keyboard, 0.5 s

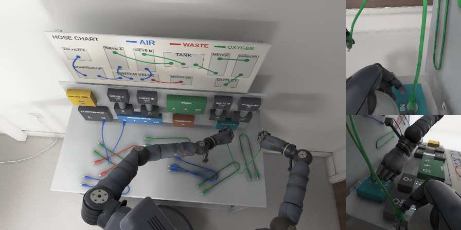R 438 1189 443, -5 53 84, -100 0 -6, 2, tips 15 35 124, 16 58 126, 7 45 63, -10 43 55, -22 42 50. L 291 1335 513, 29 55 78, -95 24 19, 19, tips 15 -23 124, 15 -71 125, 6 -43 73, -10 -40 65, -22 -39 60. Base. Camera 1442, 0 91 42, 100 1 0

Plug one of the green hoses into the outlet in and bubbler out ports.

R> a10 w2 k3 e1 l2 x2 L> a49 r64 s33 k2 e2 j1 x1
